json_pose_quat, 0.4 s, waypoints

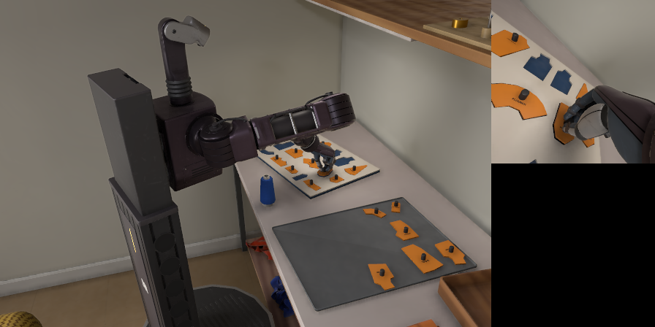R 511 -51 33, 4 0 -100, 96 -29 3, 3, tips 13 32 105, 20 48 106, 5 49 105, -8 36 47, -18 35 43. Base. Camera -346 -1002 782, 43 76 -49, 84 -53 -8
{"arm": {"position": [0.511, -0.051, 0.033], "rotation": [0.011, 0.804, 0.595, 0.014], "gripper": 0.003, "thumb": [0.013, 0.032, 0.105], "index": [0.020, 0.048, 0.106], "middle": [0.005, 0.049, 0.105], "ring": [-0.008, 0.036, 0.047], "little": [-0.018, 0.035, 0.043]}, "base": [0.000, 0.000, 0.000]}

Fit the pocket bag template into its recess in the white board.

{"arm": {"position": [0.511, -0.051, 0.028], "rotation": [0.009, 0.804, 0.595, 0.014], "gripper": 0.000, "thumb": [0.014, 0.042, 0.101], "index": [0.019, 0.042, 0.104], "middle": [0.005, 0.044, 0.103], "ring": [-0.008, 0.035, 0.047]}}
